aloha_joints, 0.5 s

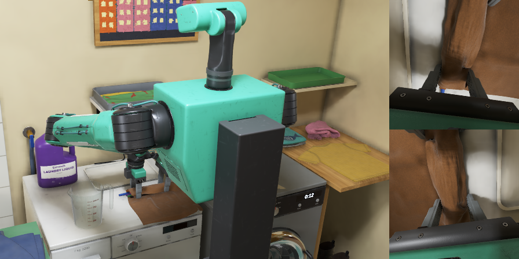R joints 78 24 -116 89 79 -53 -20, 558 -84 19, 1 11 -99, 100 0 1, 50. L joints 72 18 -108 84 73 -65 -18, 561 41 16, 1 0 -100, -100 2 -1, 51. Torso joints 802. Base. Camera -1005 691 991, 80 -47 -38, -49 -87 5
[1.259, 0.311, -1.893, 1.467, 1.280, -1.132, -0.322, 0.46, 1.354, 0.425, -2.030, 1.554, 1.385, -0.921, -0.352, 0.45, 0.802, 0.000, 0.000, 0.000]

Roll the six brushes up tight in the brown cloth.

[1.259, 0.311, -1.893, 1.467, 1.278, -1.130, -0.320, 0.46, 1.354, 0.425, -2.029, 1.553, 1.388, -0.923, -0.356, 0.44, 0.802, 0.000, 0.000, 0.000]
